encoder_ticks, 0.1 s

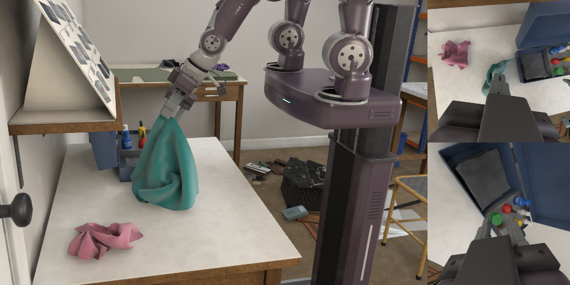R joints 12 -11 96 70 -3 -4 -83, 439 -269 146, 48 -10 -87, 84 -25 49, 40. L joints -19 1 52 95 0 0 0, 478 42 265, 50 -18 -85, -33 -94 0, 2. Torso joints 795. Base. Camera 612 1099 574, -23 -91 -35, -97 23 3
2185,1925,3142,2841,2019,1999,1100,40,1827,2057,2638,3133,2045,2045,2053,2,795,0,0,2048

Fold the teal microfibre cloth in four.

2185,1924,3142,2841,2018,2001,1100,40,1841,2031,2526,3235,2102,2098,1997,3,794,0,0,2048
